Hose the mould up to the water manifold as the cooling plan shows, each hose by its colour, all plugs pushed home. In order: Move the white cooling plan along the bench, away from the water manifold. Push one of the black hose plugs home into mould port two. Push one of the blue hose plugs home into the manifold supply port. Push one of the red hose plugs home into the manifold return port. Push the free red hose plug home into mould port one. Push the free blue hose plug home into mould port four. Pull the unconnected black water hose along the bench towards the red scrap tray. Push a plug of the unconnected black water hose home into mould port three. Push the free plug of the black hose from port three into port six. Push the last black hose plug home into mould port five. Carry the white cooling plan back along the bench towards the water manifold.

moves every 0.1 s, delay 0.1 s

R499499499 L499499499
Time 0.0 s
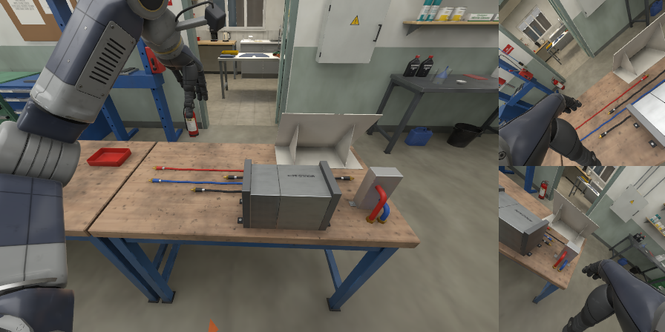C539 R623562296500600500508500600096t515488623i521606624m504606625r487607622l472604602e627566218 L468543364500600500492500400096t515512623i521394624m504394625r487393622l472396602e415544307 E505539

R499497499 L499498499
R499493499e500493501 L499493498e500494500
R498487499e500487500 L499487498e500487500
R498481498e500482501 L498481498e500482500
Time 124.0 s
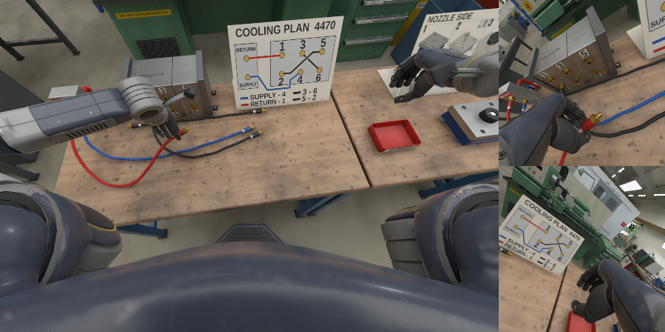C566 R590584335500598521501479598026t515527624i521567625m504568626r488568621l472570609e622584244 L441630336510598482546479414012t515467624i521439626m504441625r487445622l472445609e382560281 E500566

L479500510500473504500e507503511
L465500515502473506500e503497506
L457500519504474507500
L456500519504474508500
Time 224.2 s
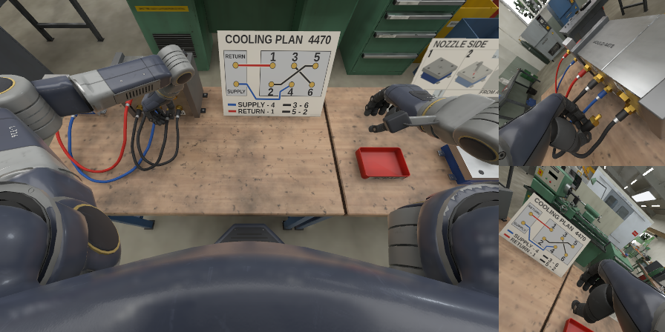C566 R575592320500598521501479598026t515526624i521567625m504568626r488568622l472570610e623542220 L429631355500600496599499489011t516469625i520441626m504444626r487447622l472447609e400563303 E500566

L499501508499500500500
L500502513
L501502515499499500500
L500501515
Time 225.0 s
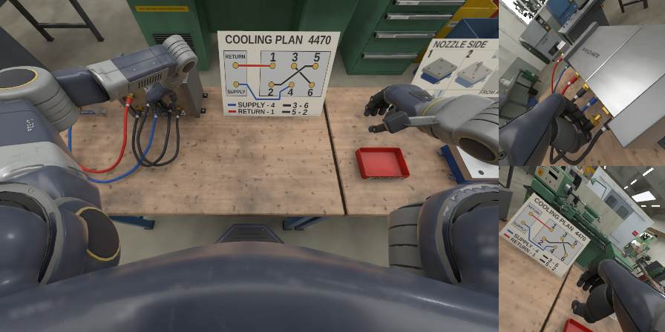C566 R575592320500598521501479598026t515526624i521567625m504568626r488568622l472570610e623542220 L429632365500600493599499489011t516469625i520441626m504444626r487447622l472447609e406563307 E500566

L499499506
L500500506
L500500505
L500499505
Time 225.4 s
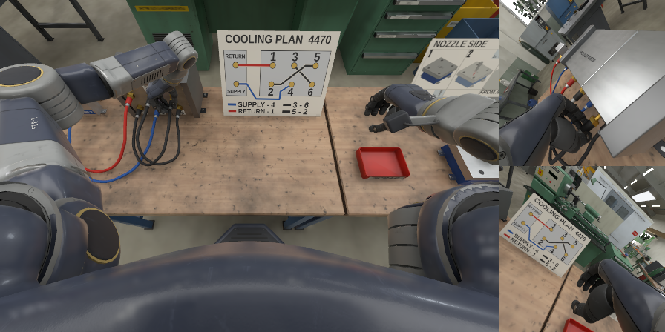C566 R575592320500598521501479598026t515526624i521567625m504568626r488568622l472570610e623542220 L429632369500600493599499489011t516469625i520441626m504444626r487447622l472447609e408563309 E500566

L500499505
hold
hold
hold
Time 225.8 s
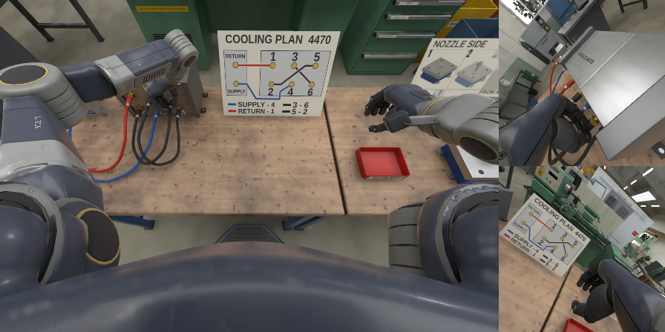C566 R575592320500598521501479598026t515526624i521567625m504568626r488568622l472570610e623542221 L429632370500600493599499489011t516469625i520441626m504444626r487447622l472447609e410563310 E500566

L500499504t503467486i500519492m500509495r501504498l500501500
L500499506t503465485i500520492
L500499508
L501499508501501500500m501509496
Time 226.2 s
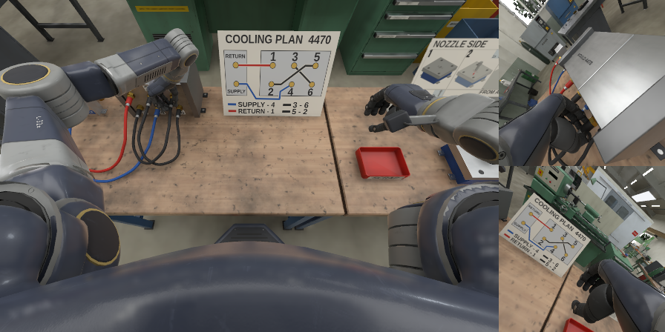C566 R575592320500598521501479598026t515526624i521567625m504568626r488568622l472570610e623542221 L429632371500600493599499489011t515468625i523441626m503444625r488447622l472448609e410563310 E500566

L502498509
L502498511
L502498512
L502498512
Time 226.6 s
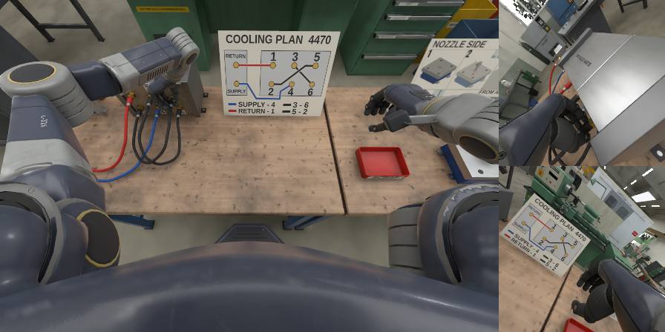C566 R575592321500598521501479598026t515526624i521567625m504568626r488568622l472570610e623542222 L429632373500600492599499489011t513468625i523441626m503443626r487447622l472448609e412564312 E500566

L502498513t506464485m502511495l500501500
hold
hold
hold
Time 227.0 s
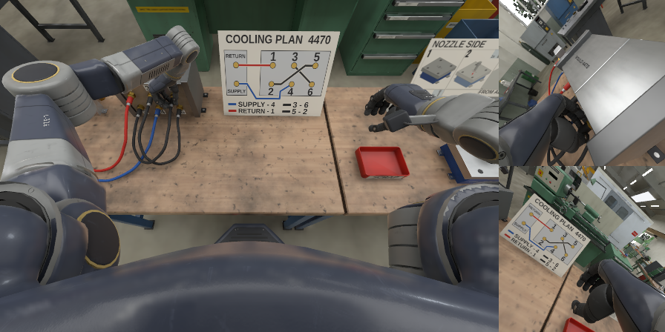C566 R575592321500598521501479598026t515526624i521567625m504568626r488568622l472570610e623542222 L429632375500600493599499489012t511468625i523441626m504441627r488448621l472448609e413564313 E500566

hold
hold
L502499503
L502499500
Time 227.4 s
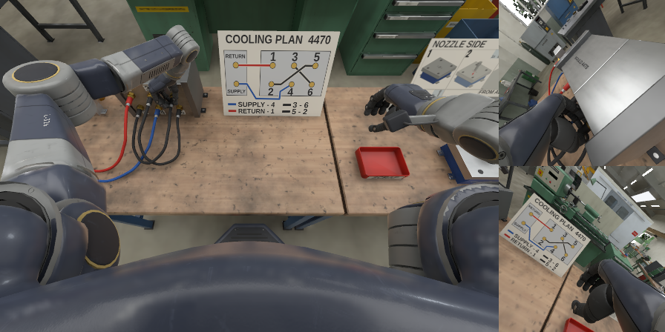C566 R575592321500598521501479598026t515526624i521567625m504568626r488568622l472570610e623542222 L429632375500600492599499489012t510468625i523441626m505441627r488448621l472449609e414564313 E500566

L501499499
L500500498
hold
hold
